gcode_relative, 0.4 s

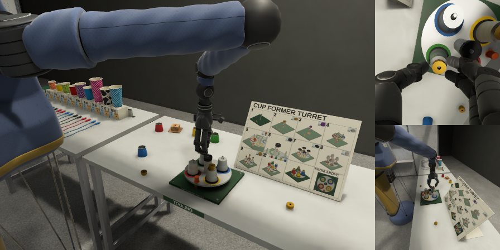R 669 -391 127, 0 0 -100, -98 -22 1, 31, tips 0 -28 177, 15 26 178, -15 26 178. Base. Camera -248 -944 710, 75 53 -40, 57 -82 -2

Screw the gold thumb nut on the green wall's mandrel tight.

G91 G1 X-2.2 Y1.7 Z-0.5 A0.1 B0.1 C42.7 S31.1
